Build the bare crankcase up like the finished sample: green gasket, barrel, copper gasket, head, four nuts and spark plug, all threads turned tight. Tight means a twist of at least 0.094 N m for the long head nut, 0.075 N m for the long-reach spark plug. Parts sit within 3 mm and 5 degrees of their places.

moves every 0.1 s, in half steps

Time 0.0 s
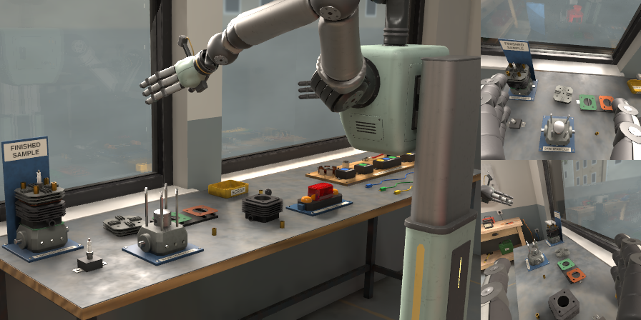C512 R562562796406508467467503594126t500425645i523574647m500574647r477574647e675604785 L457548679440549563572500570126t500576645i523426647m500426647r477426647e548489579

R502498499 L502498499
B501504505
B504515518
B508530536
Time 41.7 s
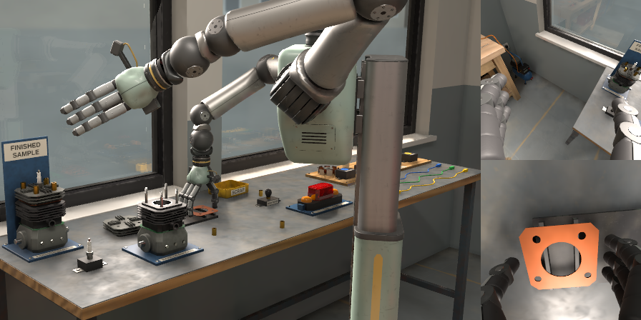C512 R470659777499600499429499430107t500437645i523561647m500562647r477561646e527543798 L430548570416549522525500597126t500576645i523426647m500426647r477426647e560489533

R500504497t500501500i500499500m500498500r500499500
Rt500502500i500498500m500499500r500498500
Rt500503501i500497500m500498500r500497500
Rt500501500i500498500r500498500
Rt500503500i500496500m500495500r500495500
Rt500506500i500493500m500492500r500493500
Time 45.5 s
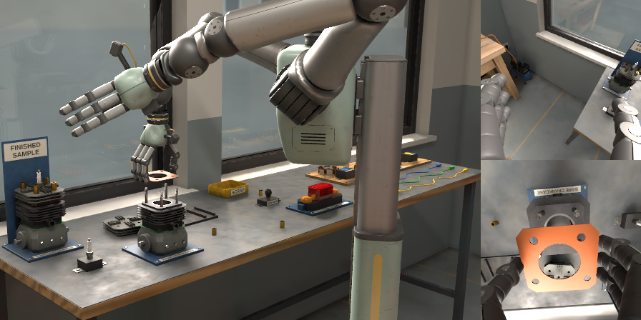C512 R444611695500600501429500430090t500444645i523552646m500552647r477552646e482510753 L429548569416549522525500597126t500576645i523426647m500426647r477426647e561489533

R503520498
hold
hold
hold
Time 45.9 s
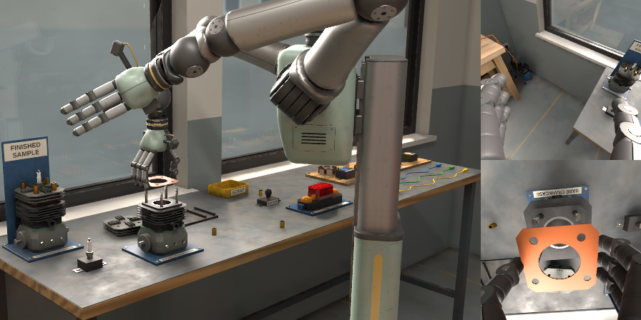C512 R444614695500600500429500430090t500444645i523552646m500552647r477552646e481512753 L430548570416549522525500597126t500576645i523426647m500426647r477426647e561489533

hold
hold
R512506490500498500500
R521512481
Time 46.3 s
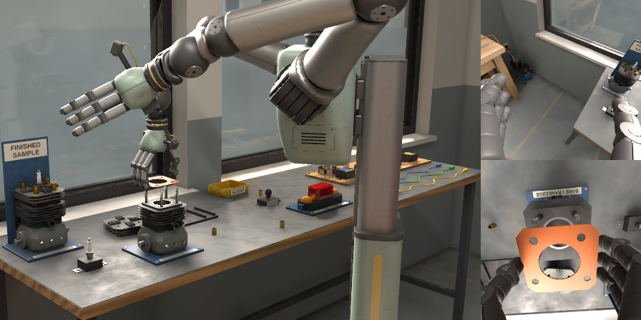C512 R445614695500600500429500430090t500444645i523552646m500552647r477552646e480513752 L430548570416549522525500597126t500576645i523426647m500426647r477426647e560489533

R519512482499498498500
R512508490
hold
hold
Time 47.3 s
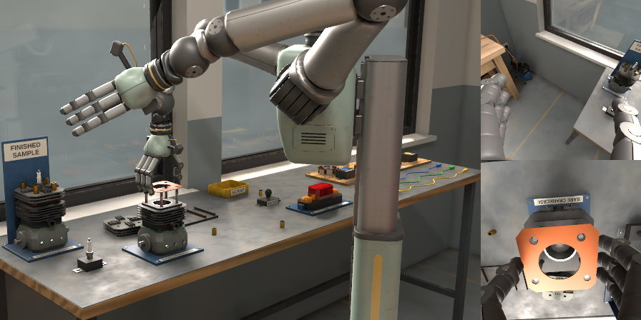C512 R448617692501600499430500429090t500444645i523552646m500552647r477552646e479514752 L430548570416549522525500597126t500576645i523426647m500426647r477426647e560489533

hold
R503504500500500503500
R503508500
R503514500498500501500
R502520499
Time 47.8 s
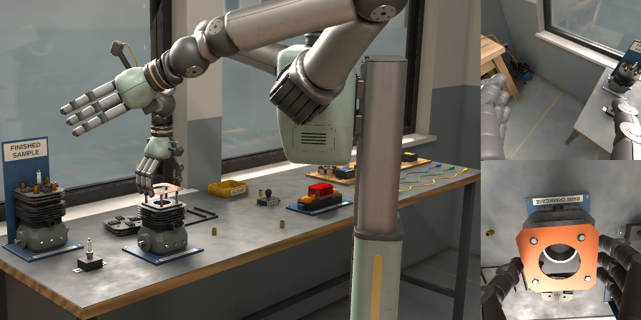C512 R448619692499600499430499429090t500444645i523552646m500552647r477552646e479516752 L430548570416549522525500597126t500576645i523426647m500426647r477426647e560489533

R502530499
R502536499
R503532500
R501522502t500505500i500497500m500498500r500497500
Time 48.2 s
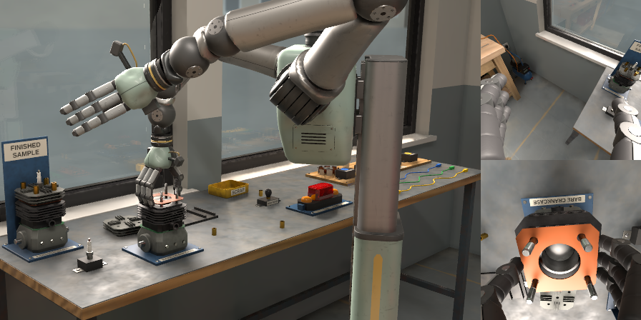C512 R448626692500600499430499429090t500444645i523552646m500552647r477552646e478520752 L429548570416549522525500597126t500576645i523426647m500426647r477426647e560489533

R502512499t500502500i500499500m500499500r500499500e496504495
Rt500499500i500501500m500501500r500501500
hold
Rt500499500i500502500m500502500r500501500
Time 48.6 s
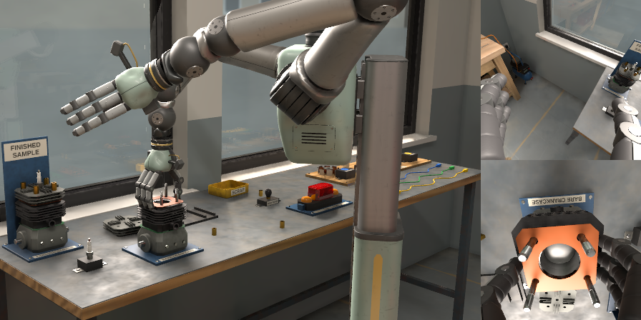C512 R447628692499600498430498429092t500443645i523553646m500553647r477553646e477521751 L430548570416549522525500597126t500576645i523426647m500426647r477426647e560489533

R503500500t500499500r500501500
Rt500496500i500503500m500504500r500503500
Rt500493500i500507500m500507500r500508500
Rt500490500i500510500m500511500r500509500
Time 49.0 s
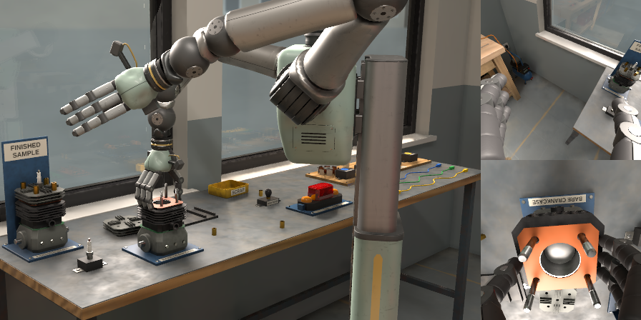C512 R448628692499600499430499429098t500440645i523556647m500556647r477556646e477521751 L430548570416549522525500597126t500576645i523426647m500426647r477426647e560489533

Rt500491500i500507500m500508500
Rt500497500m500503500
Rt500501500
Rt500503500
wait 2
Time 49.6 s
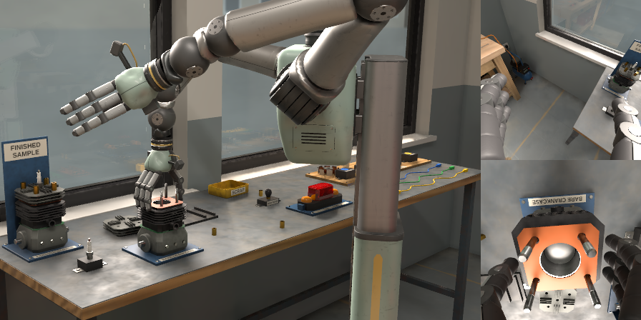C512 R448628692499600499430499429109t500436645i523563647m500563647r477562646e477521751 L430548570416549522525500597126t500576645i523426647m500426647r477426647e560489533

R502478499
R503456500t500498500i500502500m500502500r500502500
R499436506499494508500t500495500i500505500m500505500r500506500
R493426513498488517500t500492500i500509500m500508500r500508500
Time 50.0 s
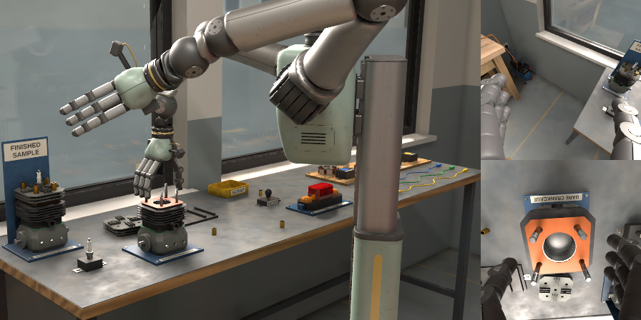C512 R447618693495600498432495427116t500433645i523566647m500566647r477566646e480516754 L429548570416549522525500597126t500576645i523426647m500426647r477426647e560489533

R481430533499476531500t500493500i500507500r500507500e545452546
R467442552503464546500m500504500
R460466565512456550500
R449488574520452548500
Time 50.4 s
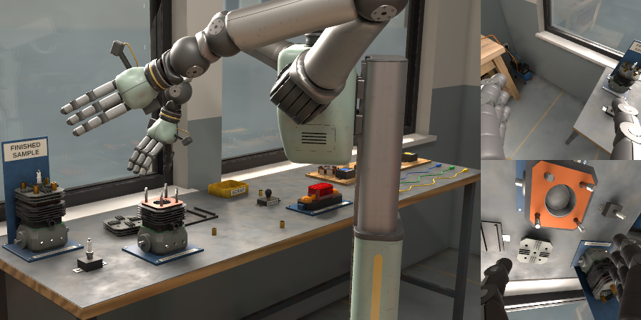C512 R438607705464593497459481411126t500427645i523572646m500572647r477572646e491509766 L430548570416549522525500597126t500576645i523426647m500426647r477426647e560489533

R441512580527446534500
R438530580535442518500e519522531
R437548581540440509500e505532519
R441560573542440502500e494548515
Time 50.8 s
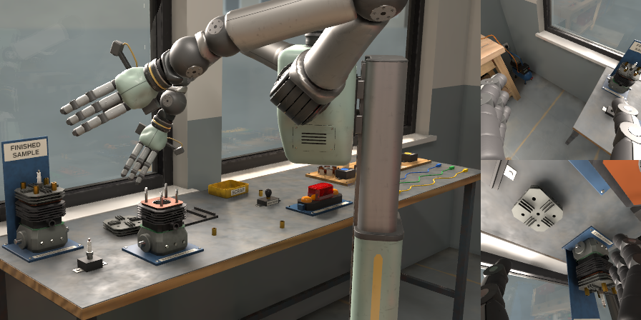C512 R424615723453588502502503400126t500427645i523572647m500572647r477572646e496514774 L430548570416549522525500597126t500576645i523426647m500426647r477426647e560489533

R450570563536442487500e480562503
R457580555528444470500e468554485
R464580542518452458500e449552459
R471580528508458450500e434554433
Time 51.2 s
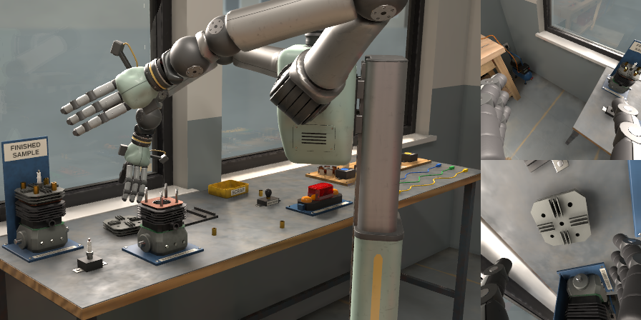C512 R416633734475597503542514410126t500427645i523572647m500572647r477572646e489525771 L430548570416549521525500597126t500576645i523426647m500426647r477426647e560489533

R482580517503466452500e432560421
R488578510499474460500e437562412
R494562505498486476500
R497542502500496490500
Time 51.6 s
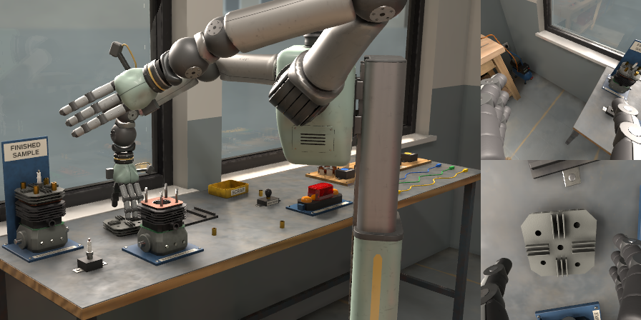C512 R413649736500600500558500419126t500427645i523572647m500572647r477572646e477537755 L429548570416550522525500597126t500576645i523426647m500426647r477426647e561489533

R501518502
hold
hold
hold
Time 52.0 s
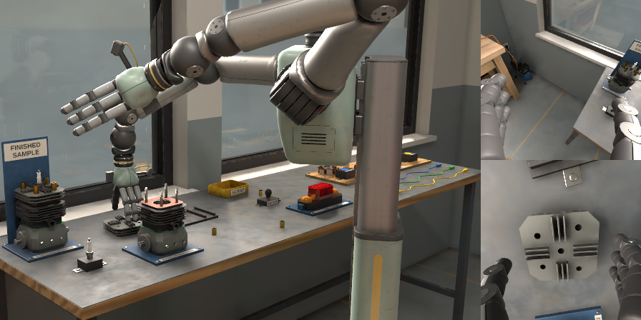C512 R414650736500600500558500419126t500427645i523572647m500572647r477572646e476539754 L430548570416549522525500597126t500576645i523426647m500426647r477426647e561489533

hold
hold
R503512500
R501526502
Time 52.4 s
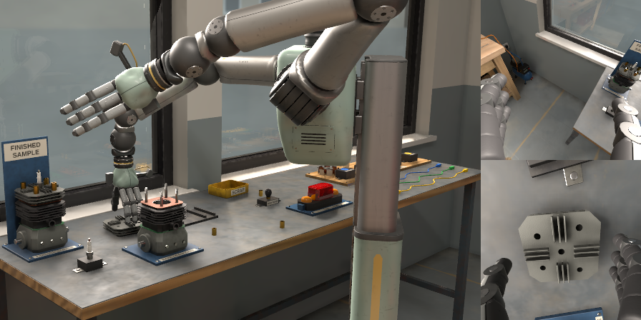C512 R414652736500600500558500419126t500427645i523572647m500572647r477572646e476540754 L430548570416549522525500597126t500576645i523426647m500426647r477426647e561489533

R501532502
R500526500t500502500i500498500m500498500r500497500
R503520498t500503501m500499501r500498501
R502512499t500508502i500496501m500496501r500496501
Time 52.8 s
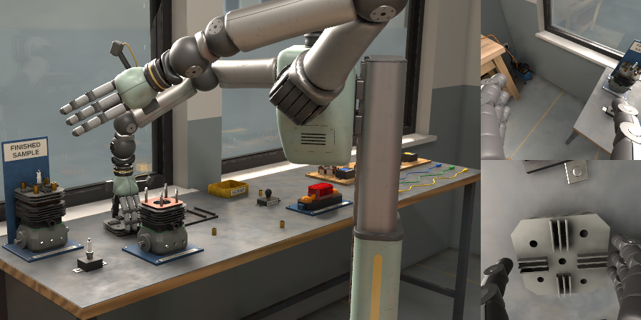C512 R413658736500600500558500418124t500429645i523570647m500571647r477570647e475544752 L429548570416549522525500597126t500576645i523426647m500426647r477426647e561489533

Rt500501500i500499500m500501500r500499500
Rt500504502i500498501m500497501r500497501
Rt500498499i500500499m500501499r500500499
Rt500502499i500496499m500497499r500497499
Rt500505499i500493499m500494499r500494499
Rt500509499i500491500m500491500r500491500
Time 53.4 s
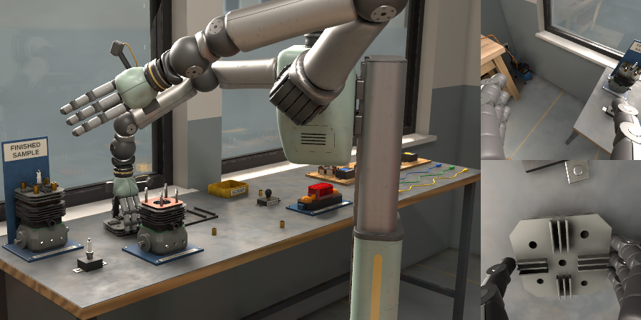C512 R413658736500600500558500419116t500433645i523565646m500566647r477565646e475545752 L430548570416549522525500597126t500576645i523426647m500426647r477426647e561489533

Rt500510499i500499500m500490499r500499500
Rt500502501i500497501m500499501r500497501
Rt500513504i500492502m500495502r500492502
Rt500524504i500484503m500489504r500485503
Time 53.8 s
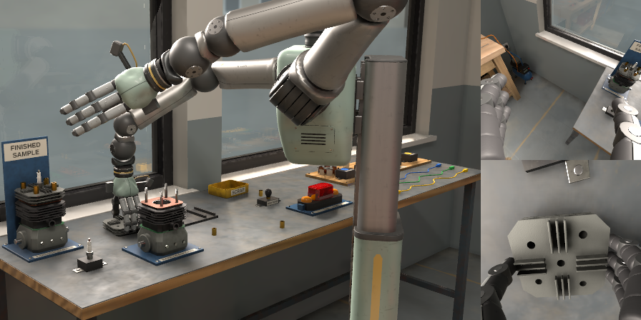C512 R413658736500600500558500419109t500436645i523562647m500563647r477563647e475545752 L430548570416549522525500597126t500576645i523426647m500426647r477426647e561489533

Rt500528502i500484502m500486502r500484502
Rt500529500i500482501m500485501r500483501
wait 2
Rt500529501
R502496499
R503480498
R504460499500496500500
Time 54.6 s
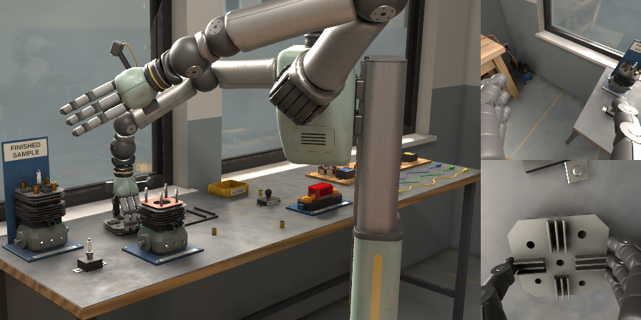C512 R414658736500600500558500419106t500437645i523561647m500561647r477561647e475544752 L429548570416549522525500597126t500576645i523426647m500426647r477426647e561489533

R503436498500482500500
R505420496500466500500e506458513
R506422495501454502500e508460514
R509432495500444500500
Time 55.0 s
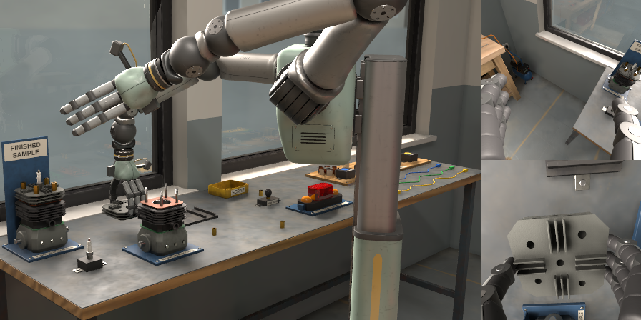C512 R414644736499600500575501434106t500437645i523561647m500561647r477561647e477535756 L430548570416549522525500597126t500576645i523426647m500426647r477426647e561489533

R512438493500440500500
R512440490500440500500e507466505
R513446487502440499500e505478503
R516448488502440499500e504470499
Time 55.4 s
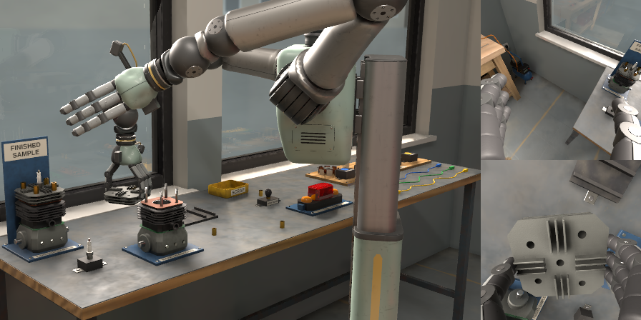C512 R416632734500600500597500474106t500437645i523561647m500561647r477561647e480527758 L429548570416549522525500597126t500576645i523426647m500426647r477426647e561489533

R517450486500440500500e506462498
R516452485500440500500e506460495
R519456485500440500500e507470499
R521456481500438500500e507478502
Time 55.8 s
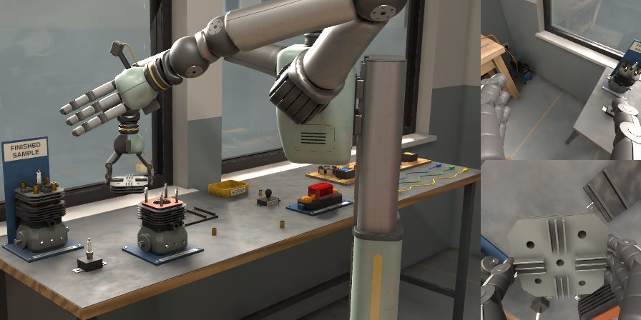C512 R419623731500600500598500519106t500437645i523561647m500561647r477561647e482519759 L429548570416549522525500597126t500576645i523426647m500426647r477426647e561489533

R523460481500440500500e508476501
R523460481500440500500
R523462481500440500500
R524464478500440500500
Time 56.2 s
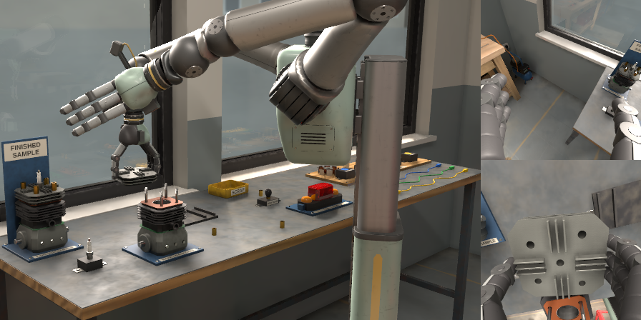C512 R424615727500600500579501561106t500437645i523561647m500561647r477561647e485513760 L429548570416549522525500597126t500576645i523426647m500426647r477426647e561489533

R527466476502440499500
R528468475502440499500
R530470473500440500500 L503500498
R530472473500440500500e507492505
